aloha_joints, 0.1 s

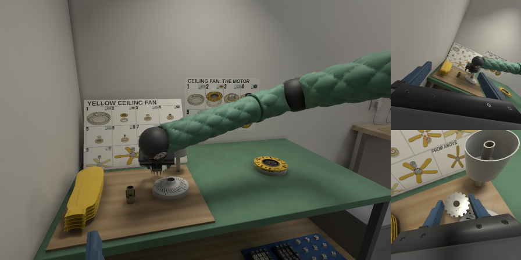R joints 72 30 -95 97 28 -94 -68, 855 -128 67, 56 -46 -68, -63 -77 0, 60. L joints -23 -4 21 144 -109 48 -40, 508 285 213, 91 -41 8, -42 -89 20, 110. Torso joints 756. Base. Camera 277 292 416, 66 -69 -29, -72 -69 3
[-0.404, -0.063, 0.365, 2.515, -1.911, 0.831, -0.703, 1.00, 1.248, 0.529, -1.664, 1.694, 0.490, -1.648, -1.184, 0.54, 0.756, 0.000, 0.000, 0.000]

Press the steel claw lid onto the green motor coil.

[-0.404, -0.063, 0.365, 2.515, -1.911, 0.831, -0.703, 1.00, 1.257, 0.533, -1.658, 1.704, 0.498, -1.657, -1.189, 0.41, 0.756, 0.000, 0.000, 0.000]
